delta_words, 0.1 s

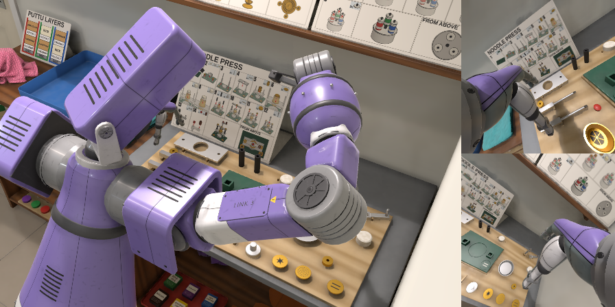R 200 654 862, 0 100 0, 52 0 85, 72, tips 15 -12 123, 15 106 124, 6 44 75, -10 40 66. L -187 913 1165, 5 100 -3, -54 0 -84, 96, tips 15 12 123, 23 -106 124, 6 -106 125, -10 -41 66. Base. Camera 1100, 0 65 76, 100 -1 0

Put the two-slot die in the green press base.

R right 0 tipaway 0 close 1t500500500i500500500m500500500r500500500 L left 19 down 17 near 1 tipaway 1 ccw 1 tipleft 2t500500500i499500500m500500500r500500500
